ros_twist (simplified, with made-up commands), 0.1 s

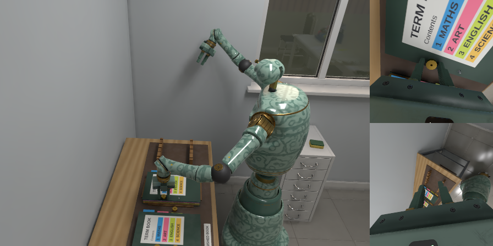R 594 -313 502, 31 48 -82, -45 -69 -57, 34. L 450 514 62, 0 0 -100, -87 -49 0, 34. Base. Camera -64 1501 1193, 33 -79 -52, -91 -40 3

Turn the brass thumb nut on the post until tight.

right_twist: {linear: {x: 0.000, y: 0.000, z: 0.000}, angular: {x: 0.00, y: 0.00, z: 0.00}}
right_gripper: {position: 0.034}
left_twist: {linear: {x: -0.004, y: 0.007, z: 0.005}, angular: {x: 0.00, y: 0.00, z: 0.00}}
left_gripper: {position: 0.013}
cmd_vel: {linear: {x: 0.000, y: 0.000}, angular: {z: 0.00}}
